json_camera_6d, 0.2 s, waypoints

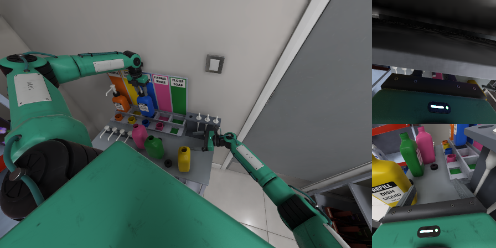R 43 99 769, -93 4 36, 21 -75 63, 100. L -277 -194 816, -1 64 77, 96 22 -17, 44. Base. Camera 738, 0 -64 -76
{"right": {"position": [0.043, 0.099, 0.769], "rotation": [-0.294, -0.665, -0.686, 0.206, -0.745, 0.634], "gripper": 0.100}, "left": {"position": [-0.277, -0.194, 0.816], "rotation": [0.280, -0.738, 0.614, 0.960, 0.219, -0.175], "gripper": 0.044}, "base": [0.000, 0.000, 0.000]}

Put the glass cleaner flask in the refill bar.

{"right": {"position": [0.043, 0.099, 0.769], "rotation": [-0.294, -0.665, -0.686, 0.206, -0.745, 0.634], "gripper": 0.100}, "left": {"position": [-0.274, -0.191, 0.827], "rotation": [0.293, -0.735, 0.612, 0.956, 0.226, -0.187], "gripper": 0.038}, "base": [0.000, 0.000, 0.000]}
